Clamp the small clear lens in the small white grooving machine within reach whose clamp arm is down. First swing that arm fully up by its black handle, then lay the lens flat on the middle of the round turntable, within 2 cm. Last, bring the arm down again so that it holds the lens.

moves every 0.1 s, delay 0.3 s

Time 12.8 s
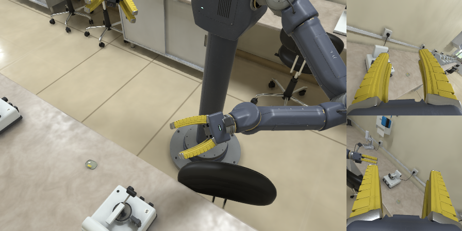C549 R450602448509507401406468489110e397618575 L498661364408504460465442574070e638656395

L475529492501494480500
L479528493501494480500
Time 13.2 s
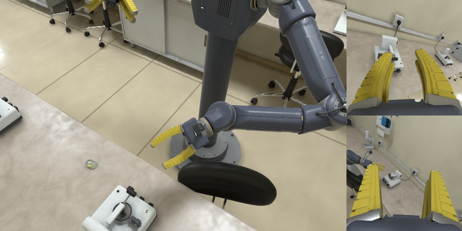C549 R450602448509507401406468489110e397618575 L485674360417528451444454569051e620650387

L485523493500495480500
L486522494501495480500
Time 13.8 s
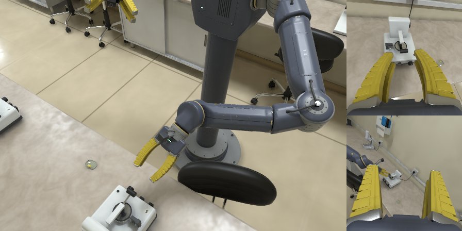C549 R450602448509507401406468489110e397618575 L476689355442558444423481561050e596643382

L491507500500496489500
L496502500
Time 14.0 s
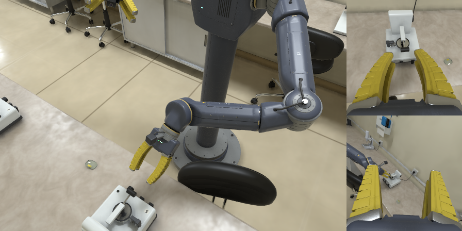C549 R450602448509507401406468489110e397618575 L473692355452565441419492558050e586642382

hold
hold
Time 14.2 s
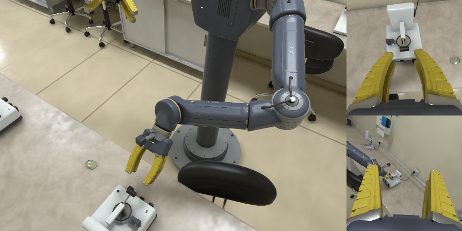C549 R450602448509507401406468489110e397618575 L470694355459569440417499555050e580641383

L499501499
L495508493
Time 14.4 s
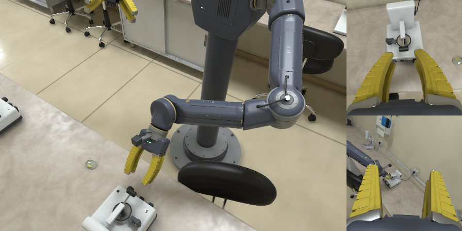C549 R450602448509507401406468489110e397618575 L471694355461570440416500555050e579641383

L491516485500500500494
L487522481
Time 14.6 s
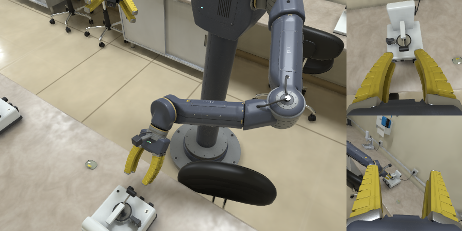C549 R450602448509507401406468489110e397618575 L470694355460570440416500555050e579641383

L487523479500500500491
L488520482
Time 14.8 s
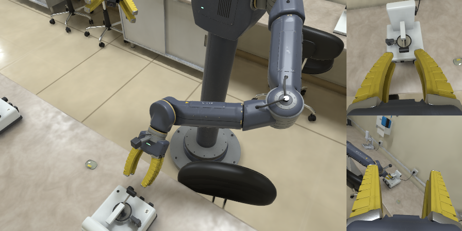C549 R450602448509507401406468489110e397618575 L469697352461570440416500555050e577642383

L491515486
L495508493
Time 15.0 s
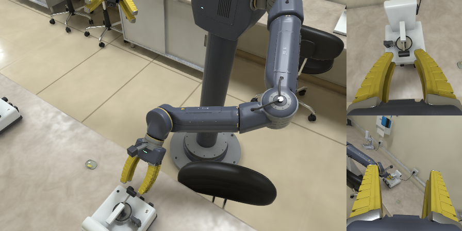C549 R450602448509507401406468489110e397618575 L466702348461570440416500555050e573644385

L499503497
hold
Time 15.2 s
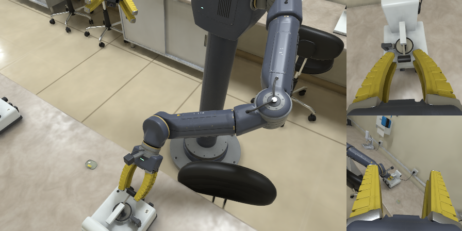C549 R450602448509507401406468489110e397618575 L464705345461570440416500555042e571645386

L500500500500501500479
L500500500
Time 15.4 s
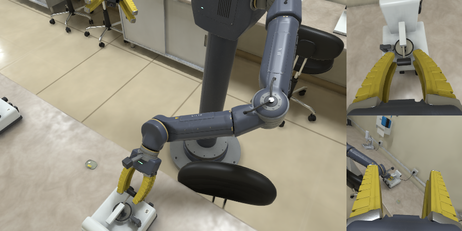C549 R450602448509507401406468489110e397618575 L463706344461570440416500555042e570645386

L500500500500500500500
hold
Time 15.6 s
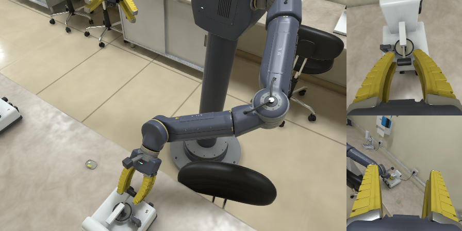C549 R450602448509507401406468489110e397618575 L463706344460570440417500555042e571645386

L500500500
hold
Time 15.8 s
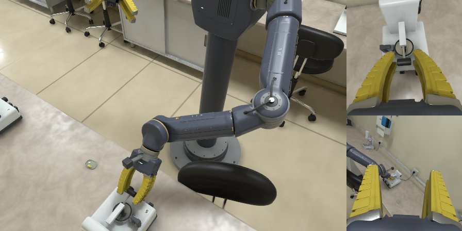C549 R450602448509507401406468489110e397618575 L463706344460570440417500555037e571645386

L500499500
L500495499
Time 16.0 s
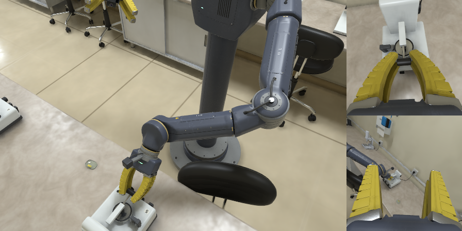C549 R450602448509507401406468489110e397618575 L463706344460570440417500555023e571645386

L499489499
L498483497501500499500
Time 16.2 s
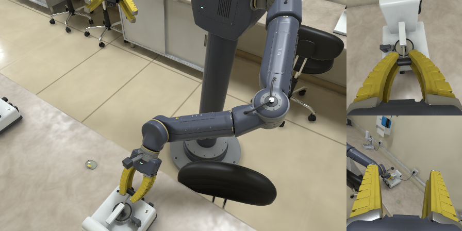C549 R450602448509507401406468489110e397618575 L463706344460570440417500555023e571645386

L497478495502500499500
L495474492502500499500
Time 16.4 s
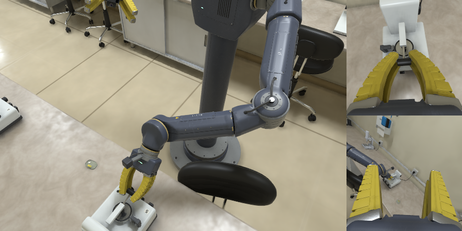C549 R450602448509507401406468489110e397618575 L463704344460570440417500555022e571644386

L494473490502500498500
L491473487502500498500
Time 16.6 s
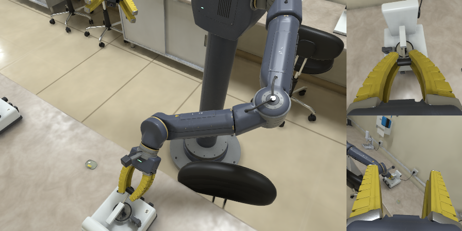C549 R450602448509507401406468489110e397618575 L463700343461571441417500555022e570642385

L489475484503500498500
L487478482503500498500
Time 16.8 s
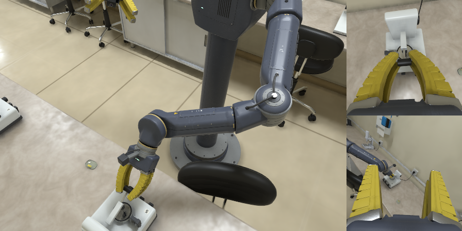C549 R450602448509507401406468489110e397618575 L462694341462572442417500555023e569638384

L486480481
L487485482502500499500
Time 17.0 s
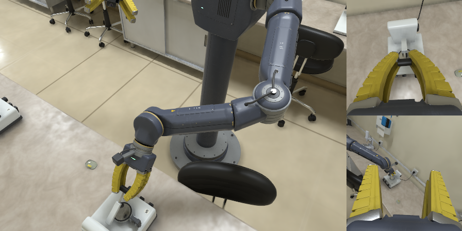C549 R450602448509507401406468489110e397618575 L460689338463574444417500555022e566634384

L489488483502500499500
L491492485
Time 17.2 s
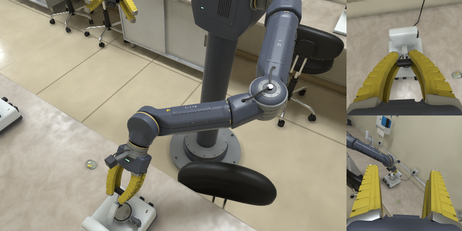C549 R450602448509507401406468489110e397618575 L457685334464575445417500555023e562631385

L493495489501500499521
L496497494
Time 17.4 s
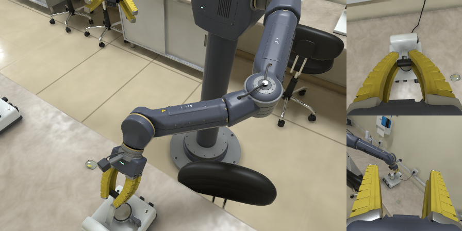C549 R450602448509507401406468489110e397618575 L454682330464576446417500555023e558629386

hold
hold
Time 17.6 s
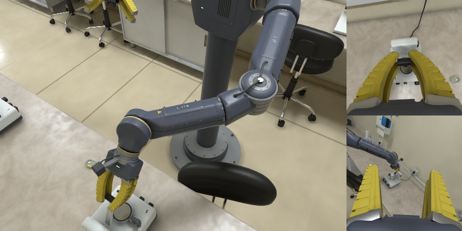C549 R450602448509507401406468489110e397618575 L453681327465577447417500555023e555628387

hold
hold
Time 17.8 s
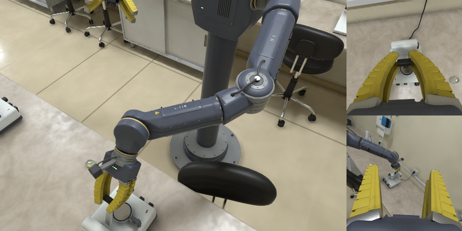C549 R450602448509507401406468489110e397618575 L452681327465577447417500555023e554628387

hold
hold
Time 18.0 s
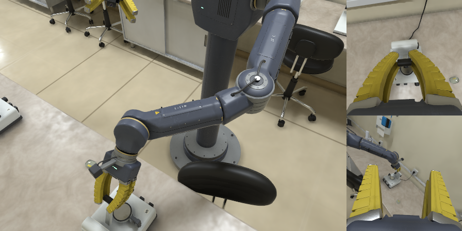C549 R450602448509507401406468489110e397618575 L452681327465577447417500555023e554628387

hold
hold
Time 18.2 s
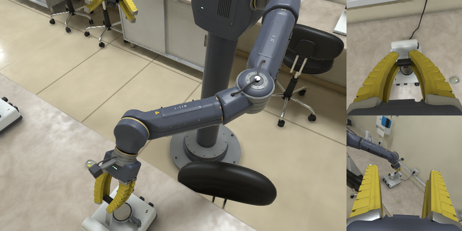C549 R450602448509507401406468489110e397618575 L452681327465577447417500555027e554628387

hold
hold
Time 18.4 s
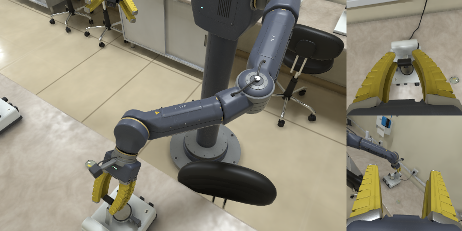C549 R450602448509507401406468489110e397618575 L452681327465577447417500555044e554628387

L501496502
L503492505
L507486509
L508484514
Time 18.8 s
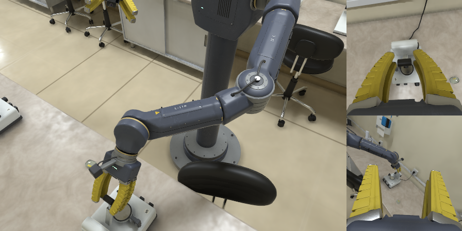C549 R450602448509507401406468489110e397618575 L452681327465577447417500555044e555628387

L503488522500501500500
L496498531500504500481
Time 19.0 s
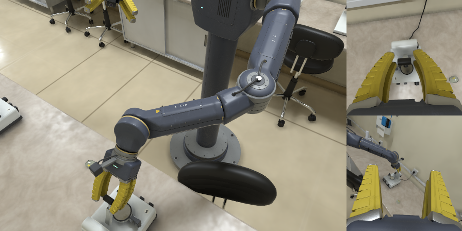C549 R450602448509507401406468489110e397618575 L453679328465577447417500555044e557627386

L488510539500507501500
L484519543499510501500e500510502
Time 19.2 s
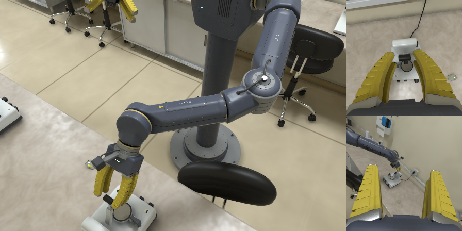C549 R450602448509507401406468489110e397618575 L455675332465577447417500555044e560626384

L480526545499513501500
L478528544500515501500
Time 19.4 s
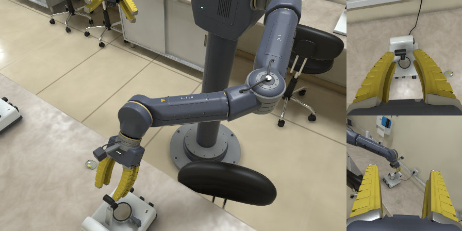C549 R450602448509507401406468489110e397618575 L453675339462577448419500558044e561627384

L477530543500517501500
L477531542499517501500
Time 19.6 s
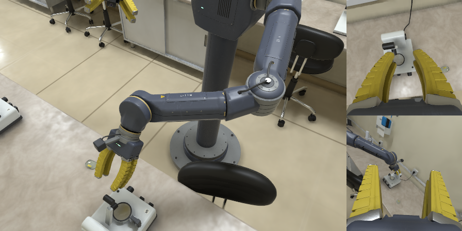C549 R450602448509507401406468489110e397618575 L450680348458576450423500564041e560630385

L477532540499517502500
L477533539500517502500
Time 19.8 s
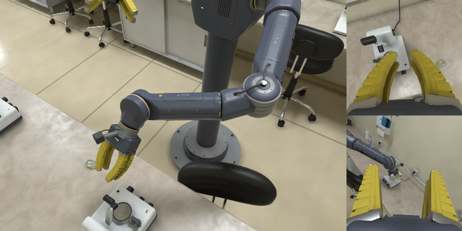C549 R450602448509507401406468489110e397618575 L445686357452575455431500572027e558634387

L477534538500517502500
L476534537499516502500
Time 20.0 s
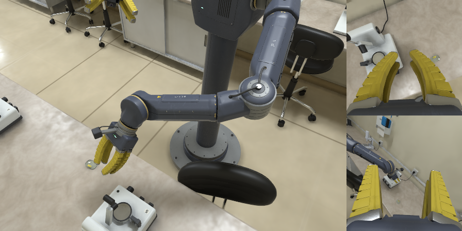C549 R450602448509507401406468489110e397618575 L441691363448575459438500578027e558636387

L475536536499515502500
L475537533499514501500
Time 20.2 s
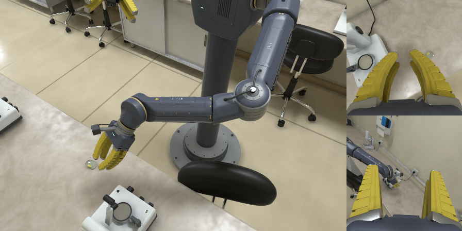C549 R450602448509507401406468489110e397618575 L435699373441574467450500587027e554642391

L478535526499512501500
L481532520500509501500
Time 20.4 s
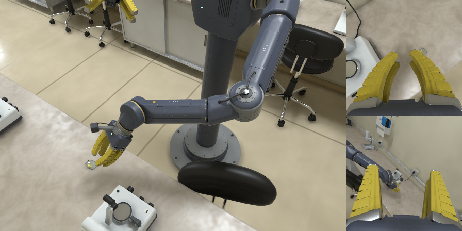C549 R450602448509507401406468489110e397618575 L430706381437573473461500592027e550647394

L485527512
L489521506
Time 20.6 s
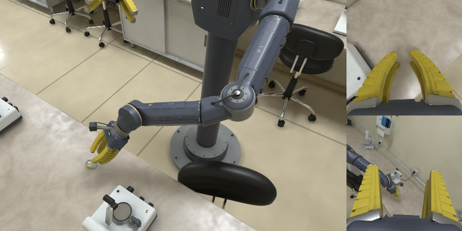C549 R450602448509507401406468489110e397618575 L426712386435573478468500595027e548648396

L494512502
hold
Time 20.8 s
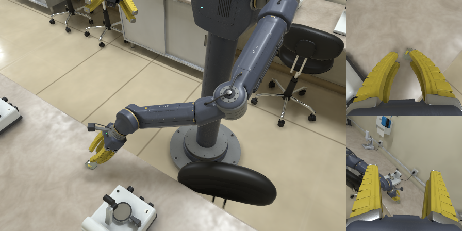C549 R450602448509507401406468489110e397618575 L421721391433572483475500597027e542653402

hold
hold
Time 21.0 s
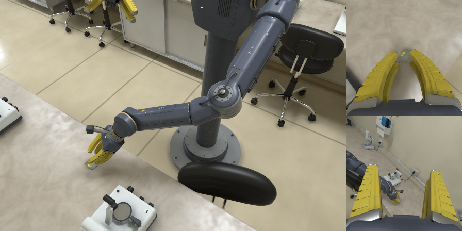C549 R450602448509507401406468489110e397618575 L419725392433572483475500597027e540654404

L493501498
L486504497
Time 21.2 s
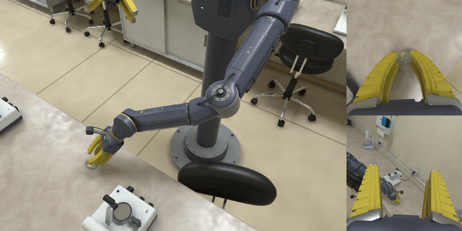C549 R450602448509507401406468489110e397618575 L419725392433572483475500597027e540654404

L482509497
L484514496
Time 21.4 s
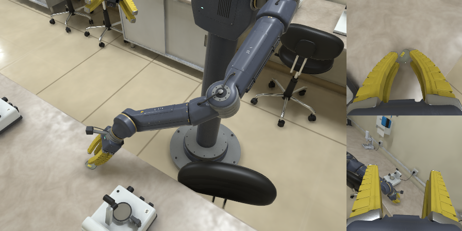C549 R450602448509507401406468489110e397618575 L418725392433572483475500597027e539654405

L489516497
L494514499
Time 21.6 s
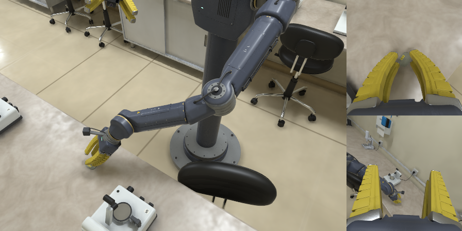C549 R450602448509507401406468489110e397618575 L414727391433572483475500597027e534654408

L499511499
L500508500499499500500
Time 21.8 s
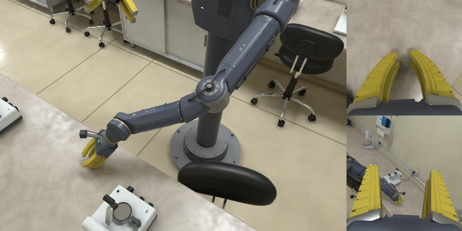C549 R450602448509507401406468489110e397618575 L411730390433572483475500597027e530655413

L502505500500494500500
L505505500500490500500
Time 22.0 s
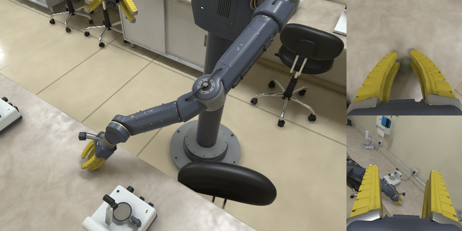C549 R450602448509507401406468489110e397618575 L411732390433572483475500597027e529657414

L509505500500487500500
L511505500500485500500
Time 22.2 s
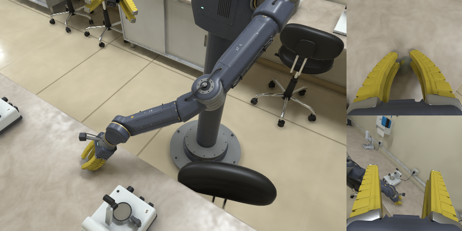C549 R450602448509507401406468489110e397618575 L411732390433572482474500597027e529657415

L513505500500484499500
L514505501500484499500
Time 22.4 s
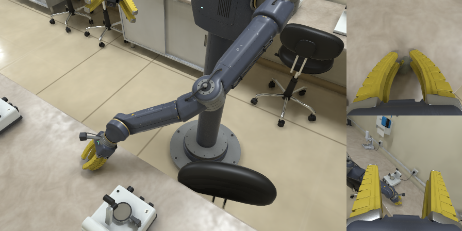C549 R450602448509507401406468489110e397618575 L412732390435572475464500593026e530658414

L516505501500483500500
L518505501500482500500
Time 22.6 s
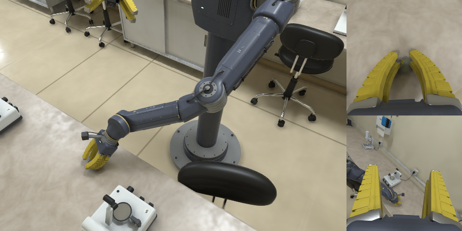C549 R450602448509507401406468489110e397618575 L414732390438572468454500589026e532660414

L519505501500481500500
L520505501500481500500
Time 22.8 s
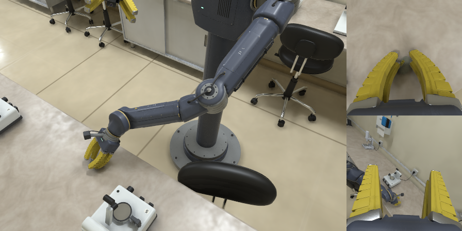C549 R450602448509507401406468489110e397618575 L417732391442572461444500583026e533662415

L521505502500480499500
L521504502500480499500
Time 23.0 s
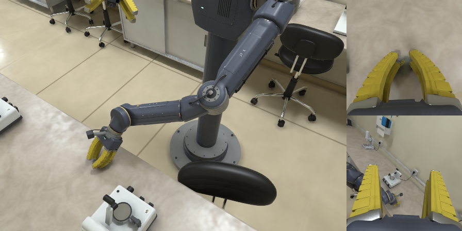C549 R450602448509507401406468489110e397618575 L420732391447572454434500575026e534665416

L521504502500480500500
L522504502499480500500
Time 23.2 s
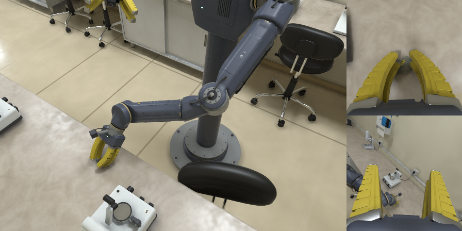C549 R450602448509507401406468489110e397618575 L424732391454572448425499566026e535668417

L522504502499480499500
L521504503500480499500
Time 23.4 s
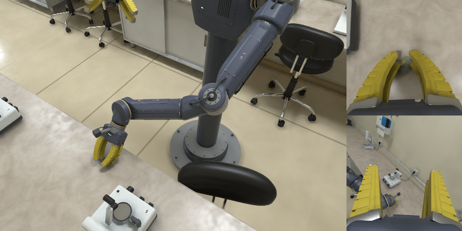C549 R450602448509507401406468489110e397618575 L428732392461572442416499555026e535670419

L521504502500481499500
L521504503500481499500
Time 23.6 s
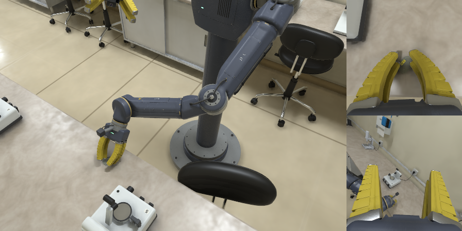C549 R450602448509507401406468489110e397618575 L432732393469572437410499543026e535673422

L520504503500481499500
L519504503499481499500
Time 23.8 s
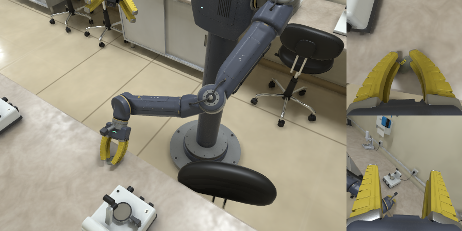C549 R450602448509507401406468489110e397618575 L436732393478572434405499531026e534675425

L518504502499482499500e491504516
L517504502500483499500
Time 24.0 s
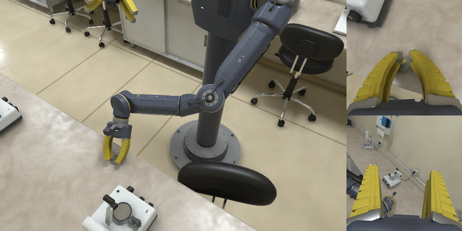C549 R450602448509507401406468489110e397618575 L440732394487572432402499518026e533677428

L515504501500484499500
L514504502500484499500
